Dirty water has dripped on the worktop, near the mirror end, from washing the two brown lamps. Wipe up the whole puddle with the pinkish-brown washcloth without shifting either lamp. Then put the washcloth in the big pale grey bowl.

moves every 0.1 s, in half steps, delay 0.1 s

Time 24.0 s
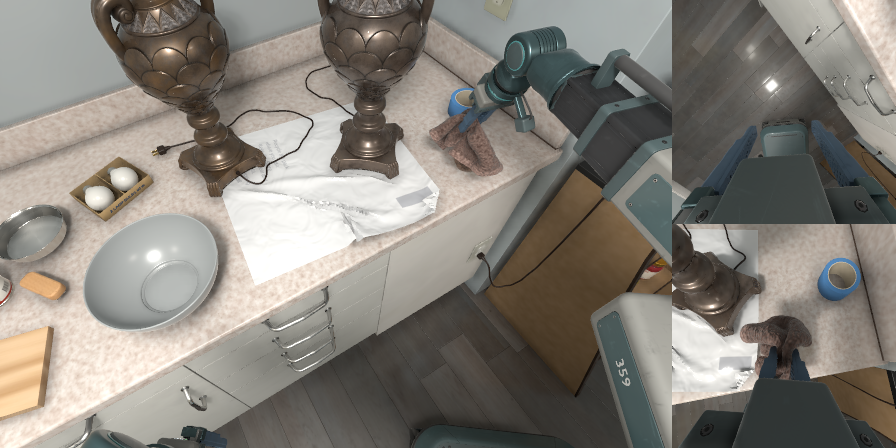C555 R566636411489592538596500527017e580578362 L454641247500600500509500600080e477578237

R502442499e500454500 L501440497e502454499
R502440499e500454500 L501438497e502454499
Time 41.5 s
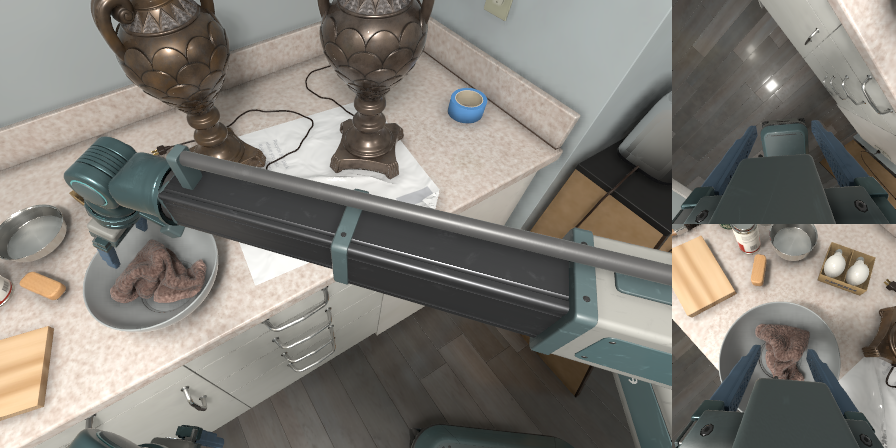C555 R402634334458590514532500595068e453577317 L454640247500600500509500600080e477577237

done
